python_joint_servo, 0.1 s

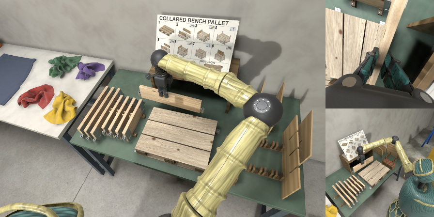R joints 138 54 47 99 -65 -84 -19, 728 -388 251, 1 0 -100, 80 -60 0, 18. Torso joints 459. Base. Camera 13 -271 1062, 60 -8 -79, -27 -96 -11
arm.servo_j([2.404, 0.940, 0.816, 1.730, -1.128, -1.469, -0.336])
arm.gripper.move(0.018)
torso.move(0.459)
base.move(0.000, 0.000, 0.000)

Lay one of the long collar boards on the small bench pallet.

arm.servo_j([2.433, 0.996, 0.786, 1.746, -1.153, -1.494, -0.404])
arm.gripper.move(0.000)
